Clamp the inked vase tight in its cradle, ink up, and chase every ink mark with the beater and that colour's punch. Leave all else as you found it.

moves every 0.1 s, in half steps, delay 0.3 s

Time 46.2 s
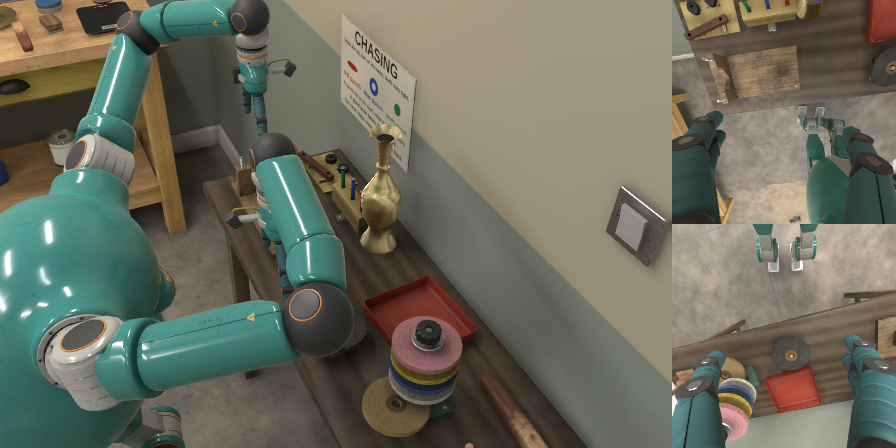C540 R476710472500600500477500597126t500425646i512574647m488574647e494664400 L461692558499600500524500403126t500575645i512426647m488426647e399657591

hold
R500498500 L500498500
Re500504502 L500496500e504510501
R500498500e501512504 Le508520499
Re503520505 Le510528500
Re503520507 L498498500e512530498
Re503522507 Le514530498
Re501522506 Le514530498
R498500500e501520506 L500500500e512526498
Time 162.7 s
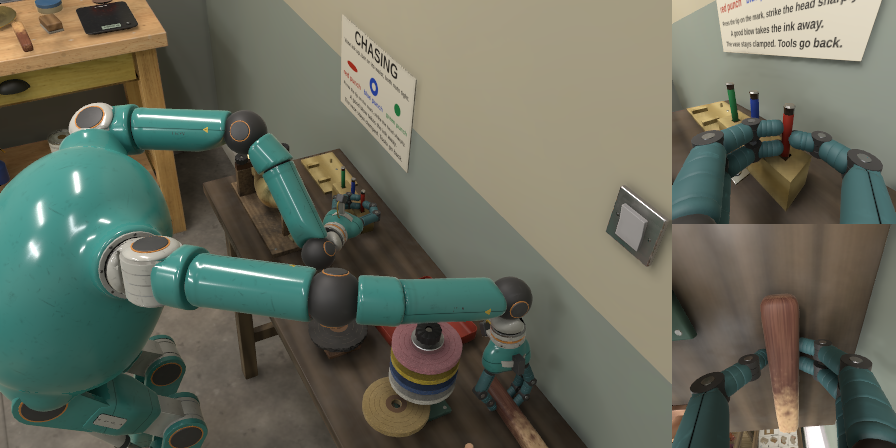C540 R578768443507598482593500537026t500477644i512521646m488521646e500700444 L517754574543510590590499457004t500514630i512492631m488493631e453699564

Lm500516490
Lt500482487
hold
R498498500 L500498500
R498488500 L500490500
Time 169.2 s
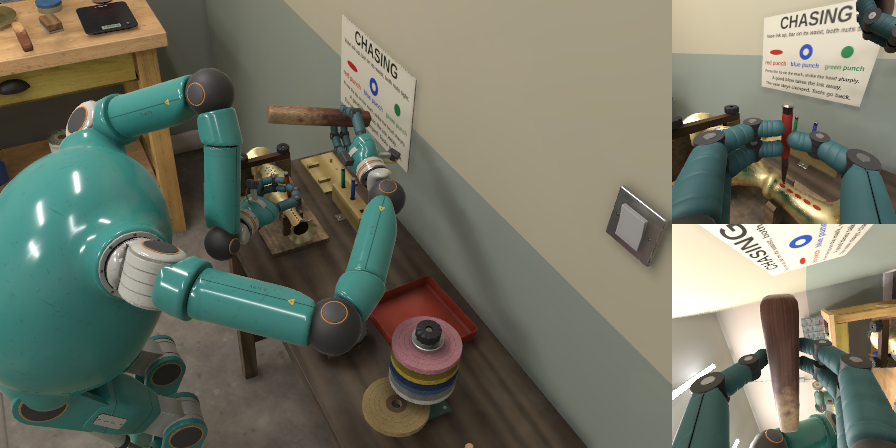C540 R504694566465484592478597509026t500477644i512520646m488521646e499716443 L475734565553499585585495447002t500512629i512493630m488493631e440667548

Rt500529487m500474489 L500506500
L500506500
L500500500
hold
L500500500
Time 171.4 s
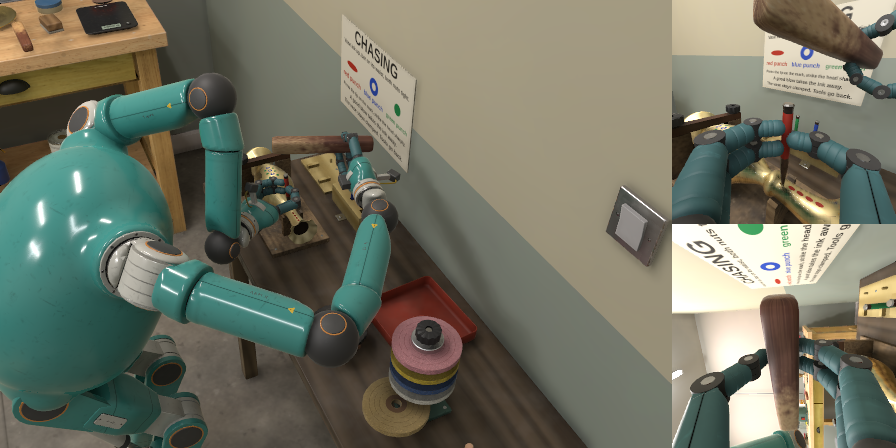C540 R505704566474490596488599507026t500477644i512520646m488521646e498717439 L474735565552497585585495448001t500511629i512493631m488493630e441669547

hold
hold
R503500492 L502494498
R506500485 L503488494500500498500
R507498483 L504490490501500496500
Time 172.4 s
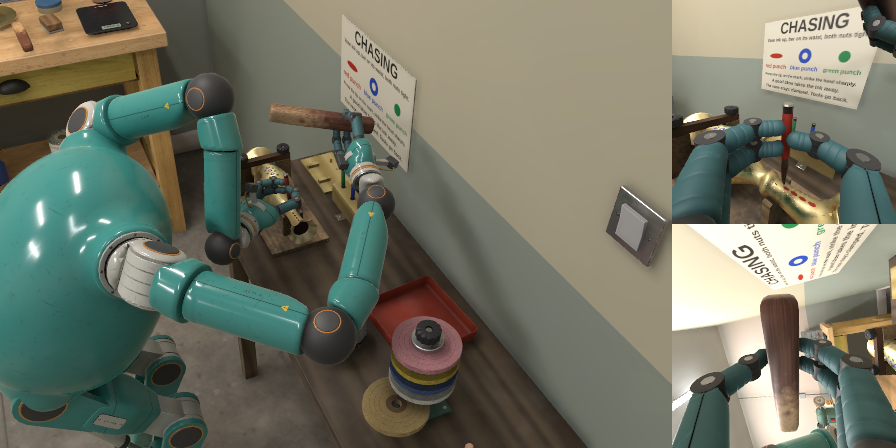C540 R506695562476487596479597508026t500477644i512520646m488521646e497713436 L475733563552496585585493448001t500511629i512493631m488493630e440669546

R496552524496498487500e507514521
R486328502514508553500e502444490 L502502502500500500500
R485320492513508555500 L498502500
R493432495
R504496499
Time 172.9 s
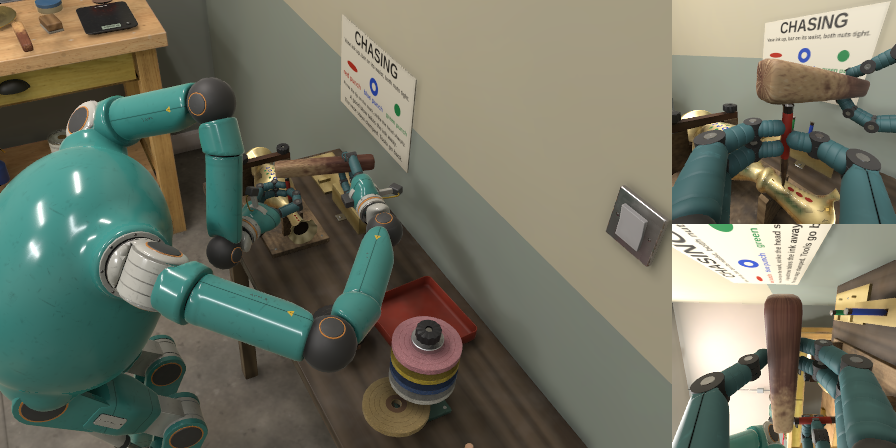C540 R507718565471499596503600502026t500477644i512520646m488521646e497721439 L476735563552495585585493448001t500511629i512493631m488493630e441670545

hold
hold
hold
R503500494 L502496498t500483488
R504498486498500500500 L503490496
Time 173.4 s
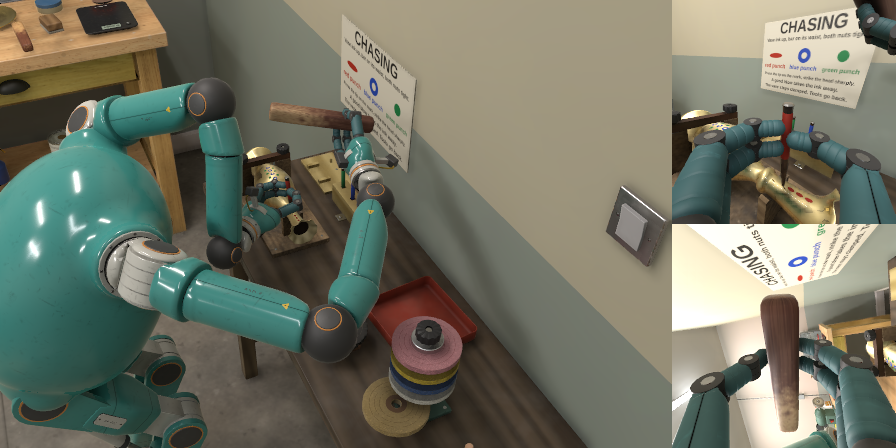C540 R505695564477487596479598508026t500477644i512521646m488521646e497713437 L475735563552495585585493448001t500511629i512493631m488493630e441671545

R505498483 L504490490500500498500
R505496485 L504496486501500496500
R506498485498500500500 L506506491
R508520487497498491500 L504510499
R511634510487494455500 L502508500
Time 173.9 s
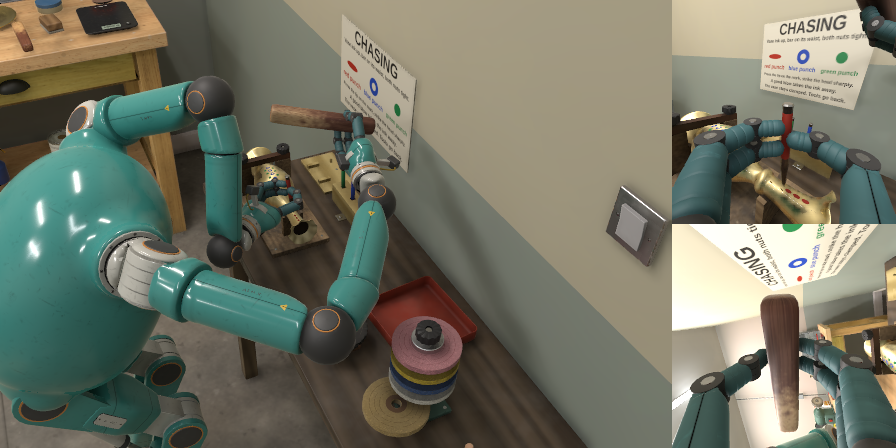C540 R506695561476488596480598507026t500477644i512521646m488521646e497712435 L476733562552495585585492448001t500511629i512493631m488493630e440670545

R510716528481490432500e509566534
R496552522496496487500e507516519
R485330504516508553500e501448492
R485320495514508553500
R490430496504502523500
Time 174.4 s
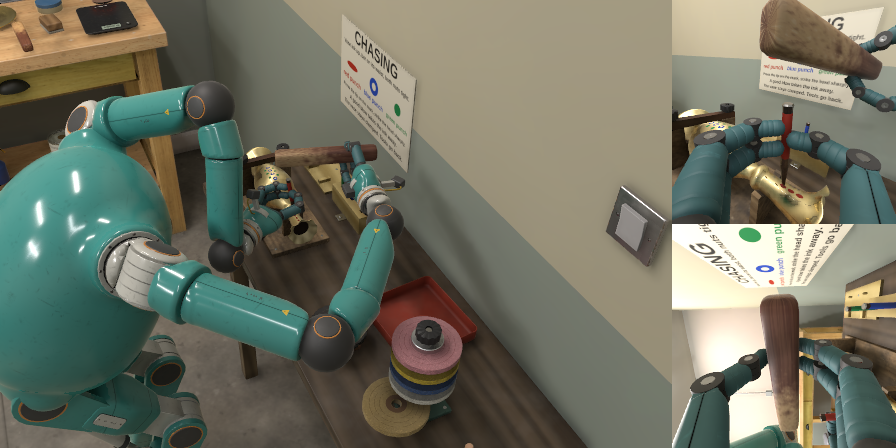C540 R508720562471504596508600498026t500477644i512521646m488521646e497719437 L477735560552494585585491448001t500511629i512493631m488493630e441671544

R502494500
hold
hold
hold
R503500496 L500496498498500500500
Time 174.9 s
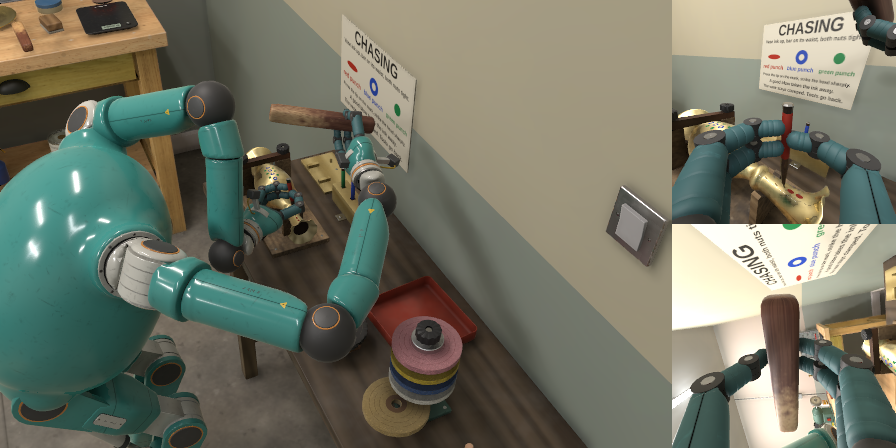C540 R506695562476489596480598506026t500477644i512521646m488521646e497711436 L477735561552494585585491448001t500511629i512493631m488493630e441671544

R505498493500498500500 L501490496
R506496491498496500500 L501490492496500499500t500483489i500514490
R504498490498496500500 L502496488494498499500
R504498490500496498500 L503504492
R507520493497496491500 L503510496498500500500
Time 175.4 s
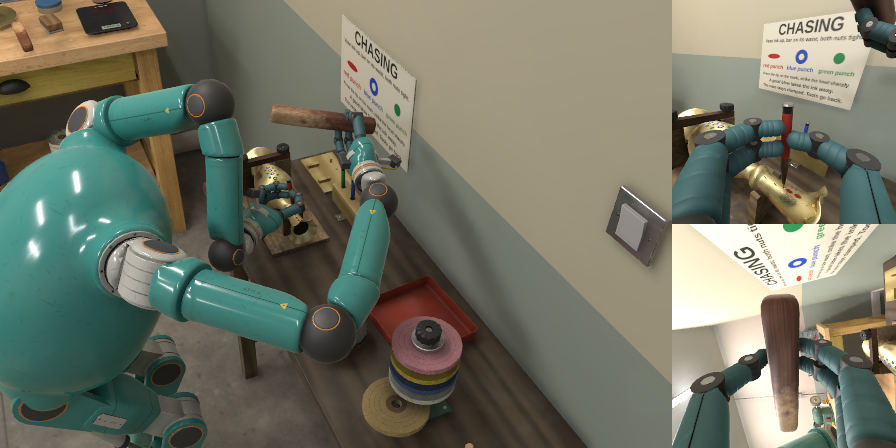C540 R507695562475489596481598506026t500477644i512521646m488521646e497711435 L477734560552495585585491448001t500511629i512493631m488493630e440670544

R510634502485498455500
R511716510477498431500e501548508 L500502500
R499550516494498487500e504510511
R483330519517500555500e508460513 L500502500
R482322513517500555500e505456507
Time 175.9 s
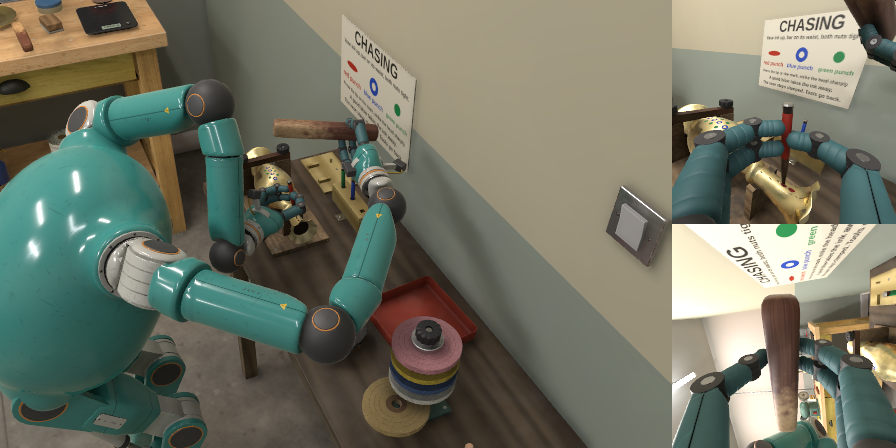C540 R508706560471498596496600500026t500477644i512521646m488521646e497713435 L477734558552497586585489449001t500511629i512493631m488493630e440671544

R491432503
R504494499
hold
hold
hold
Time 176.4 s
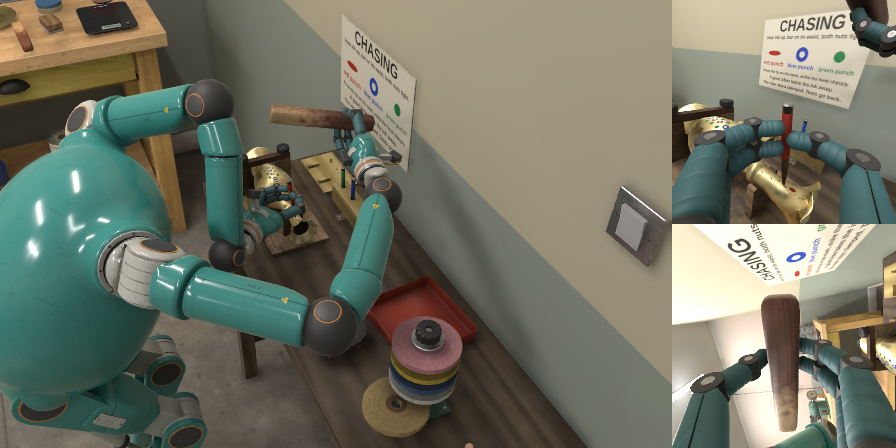C540 R506694563471491595482598504026t500477644i512521646m488521646e498710438 L477734559552497586585488448001t500511629i512493631m488493630e440671544

R501498496498502500500 L500496498498500498500
R499496492494504497500 L500490498494500497500
R499494492492506497500 L501490496489500494500
R497494493492504497500 L503494496485500494500
R499494492490504496500 L503504496488500496500
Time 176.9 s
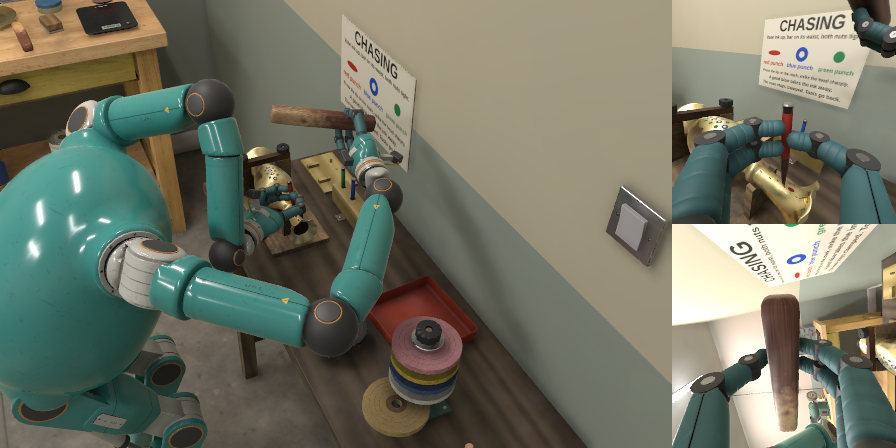C540 R507694563472492596482598503026t500477644i512521646m488521646e498710437 L477734558552498586585487448001t500511629i512493631m488493630e440671544

R501516492490502488500 L503510496
R513632496479494454500
R520714503473484431500e509548518
R502552514494496487500e506512513 L502502500
R478334525520512554500e500458502
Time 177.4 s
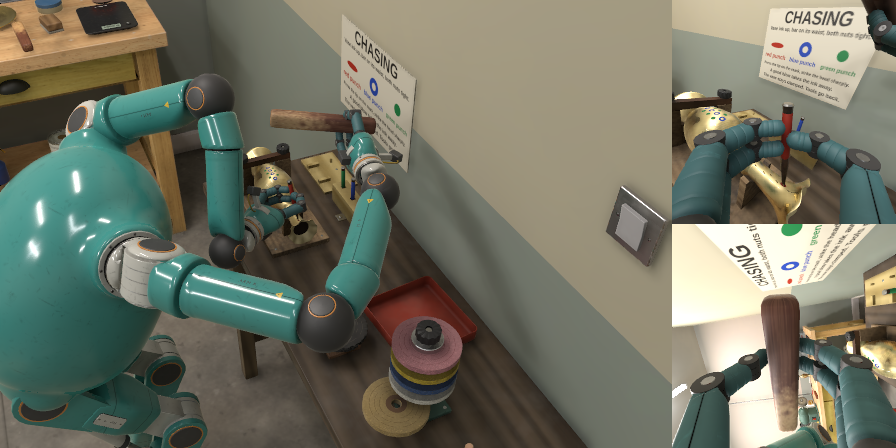C540 R507697561475503597493600495026t500477644i512521646m488520646e496704434 L478734557552503586584480450001t500511629i512493631m488493630e440669546

R473322516520514554500
R487432504t500529488i500474489
hold
R504500501502500502500
hold
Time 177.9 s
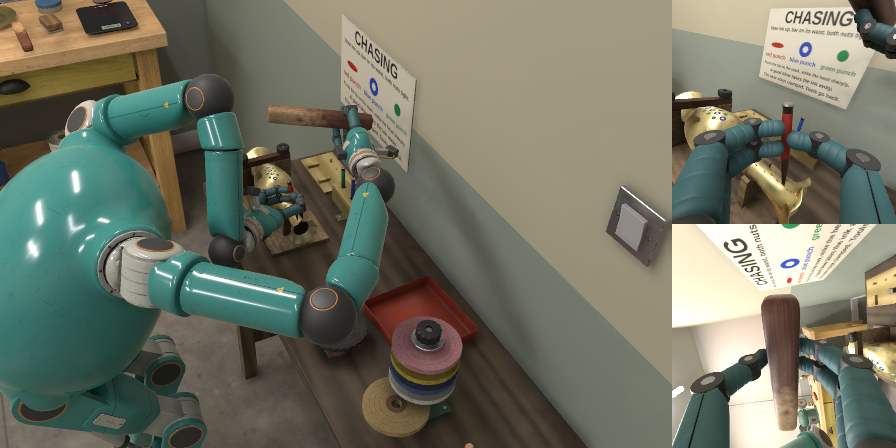C540 R505694564476501597487599496026t500477644i512521646m488521646e497703437 L477734557552503586584480450001t500511629i512493631m488493630e440669546

hold
R506494489 L506496503
R508484473 L513490506500498502500
R516470452 L536488516501496504500
R519460434 L558494528503494507500
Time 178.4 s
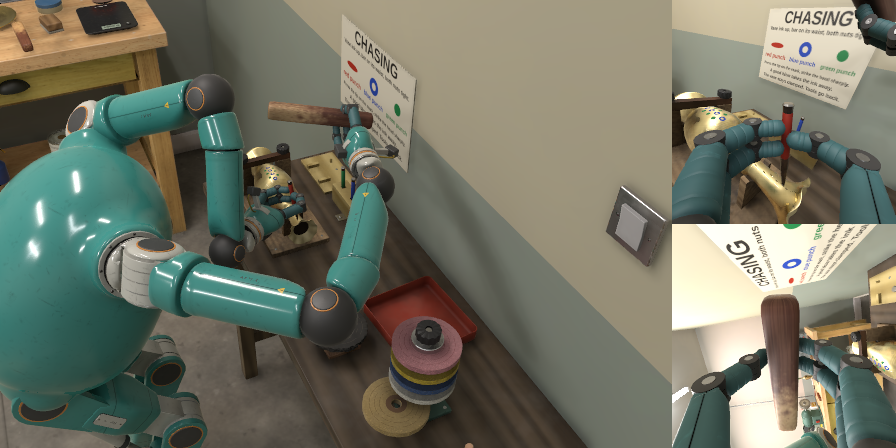C540 R505693564476500597486599496026t500477645i512521646m488521646e497703437 L478734557552503586584480450001t500511629i512493631m488493630e440669546

R525454421 L579504539504490511500
R526450415 L594512544504490513500
R525450419 L600516546502490514500
R522454427e471474465 L598518546502490514500
R517466446e479482476 L588520543502492512500
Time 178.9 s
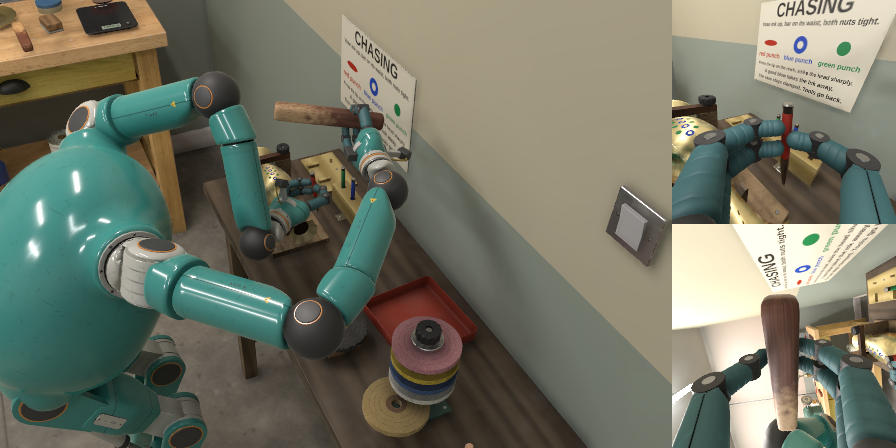C540 R510684548477500597486599496026t500477645i512521646m488521646e492699427 L492734564546505589588487455001t500511629i512493631m488493630e442670551

R511478467e488488488 L574520534502494511500
R506492487 L547520522501496508500
R501496496 L523516510
L508508503
hold
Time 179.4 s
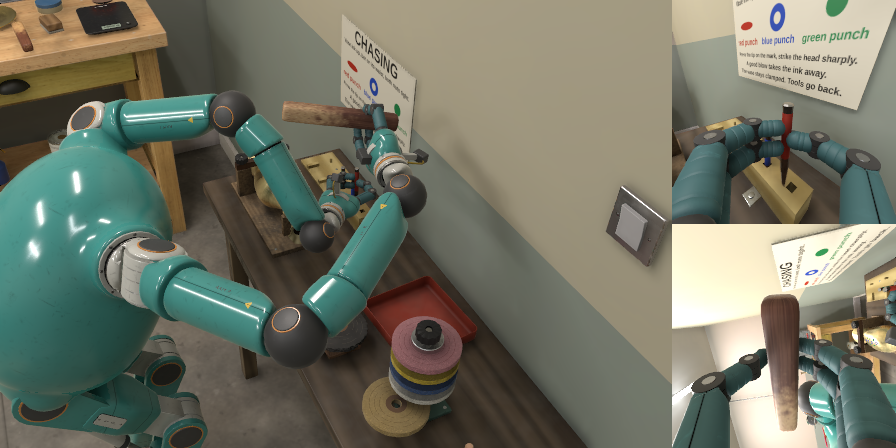C540 R515675533477500597486599496026t500477645i512521646m488521646e485694419 L515739576537507593593498463001t500511629i512493631m488493630e449683556

hold
Li500515489
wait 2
L502502498
L506506499
L504516499
L500522498
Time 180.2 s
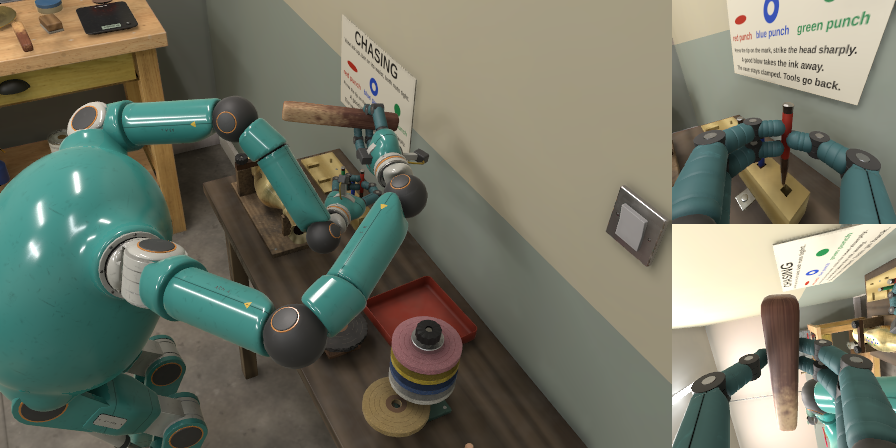C540 R515675533477500597486599496026t500477645i512521646m488521646e485693418 L517740576537508592593499463001t500511629i512493631m488493630e450687556

L500528498
L500532498
L499538496
L499536496
L498528498
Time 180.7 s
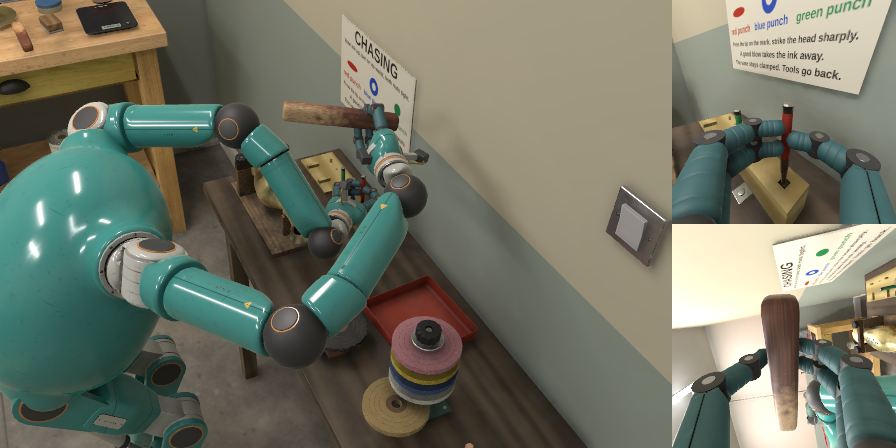C540 R515675533477500597486599496026t500477645i512521646m488521646e485693418 L517745576537508592593499463001t500511629i512493631m488493630e450691555

L498518498
L498510500
hold
L500500500
hold
